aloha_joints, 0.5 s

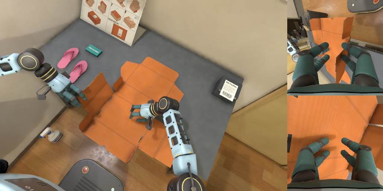R joints 77 23 -89 63 116 -74 -82, 519 -28 789, -24 52 -82, -34 75 57, 29, tips 19 -22 131, 19 23 131, -19 23 131, -19 -22 131. L joints 82 81 -79 120 125 -68 -57, 397 189 927, 1 -67 -74, -1 74 -67, 30, tips 19 23 131, 19 -23 131, -19 -23 131, -19 25 131. Torso joints 587. Base. Camera 273 -131 1564, 42 15 -90, 52 -85 11
[1.439, 1.416, -1.383, 2.091, 2.177, -1.179, -0.988, 0.27, 0.019, 0.023, 0.131, 0.019, -0.023, 0.131, -0.019, -0.023, 0.131, -0.019, 0.025, 0.131, 1.350, 0.402, -1.551, 1.100, 2.031, -1.292, -1.426, 0.26, 0.019, -0.022, 0.131, 0.019, 0.023, 0.131, -0.019, 0.023, 0.131, -0.019, -0.022, 0.131, 0.587, 0.000, 0.000, 0.000]

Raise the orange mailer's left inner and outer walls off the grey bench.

[1.507, 0.969, -1.548, 2.127, 1.880, -0.903, -0.547, 0.27, 0.019, 0.023, 0.131, 0.019, -0.023, 0.131, -0.019, -0.023, 0.131, -0.019, 0.022, 0.130, 1.338, 0.393, -1.553, 1.079, 2.030, -1.288, -1.442, 0.39, 0.018, -0.036, 0.133, 0.019, 0.023, 0.131, -0.019, 0.023, 0.131, -0.019, -0.037, 0.133, 0.586, 0.000, 0.000, 0.000]
